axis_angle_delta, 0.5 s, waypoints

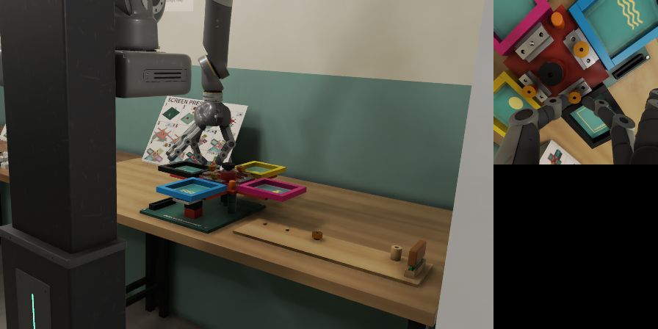R 534 175 942, 0 0 -100, -77 64 -1, 24, tips 0 -25 176, 30 125 157, 0 22 178, -30 125 157. Base. Camera -595 -775 1267, 79 57 -22, 59 -80 5

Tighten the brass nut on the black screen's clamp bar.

position: -0.1 -0.1 -0.3; rotation: 0.00 0.00 1.00 43.9; gripper: 0.8; thumb: 0.0 0.7 0.0; index: 0.0 0.0 0.0; middle: 0.0 -0.8 0.0; ring: 0.0 0.0 0.0
base: 0.0 0.0 0.0
